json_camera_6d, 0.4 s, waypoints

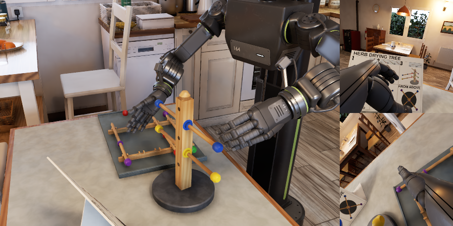R -61 20 1021, 12 67 -73, -83 47 29, 23, tips 46 87 62, 22 118 85, 4 129 85, -15 122 82, -34 103 71. L 117 30 661, -71 41 57, 52 -24 82, 55, tips 13 -5 105, 18 -73 105, 4 -74 105, -11 -74 102, -23 -74 92. Base. Camera 611, 0 -90 -44
{"right": {"position": [-0.061, 0.020, 1.021], "rotation": [-0.536, -0.571, -0.622, -0.835, 0.467, 0.291], "gripper": 0.023, "thumb": [0.046, 0.087, 0.062], "index": [0.022, 0.118, 0.085], "middle": [0.004, 0.129, 0.085], "ring": [-0.015, 0.122, 0.082], "little": [-0.034, 0.103, 0.071]}, "left": {"position": [0.117, 0.030, 0.661], "rotation": [-0.468, -0.883, 0.043, 0.519, -0.236, 0.821], "gripper": 0.055, "thumb": [0.013, -0.005, 0.105], "index": [0.018, -0.073, 0.105], "middle": [0.004, -0.074, 0.105], "ring": [-0.011, -0.074, 0.102], "little": [-0.023, -0.074, 0.092]}, "base": [0.000, 0.000, 0.000]}

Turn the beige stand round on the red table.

{"right": {"position": [-0.061, 0.021, 1.021], "rotation": [-0.536, -0.571, -0.622, -0.835, 0.467, 0.291], "gripper": 0.023, "thumb": [0.046, 0.087, 0.062], "index": [0.022, 0.120, 0.082], "middle": [0.004, 0.128, 0.086], "ring": [-0.015, 0.122, 0.082], "little": [-0.034, 0.103, 0.072]}, "left": {"position": [0.103, -0.016, 0.704], "rotation": [-0.520, -0.852, -0.060, 0.225, -0.204, 0.953], "gripper": 0.056, "thumb": [0.013, -0.005, 0.105], "index": [0.018, -0.073, 0.105], "middle": [0.004, -0.074, 0.105], "ring": [-0.011, -0.074, 0.102], "little": [-0.023, -0.076, 0.091]}, "base": [0.000, 0.000, 0.000]}
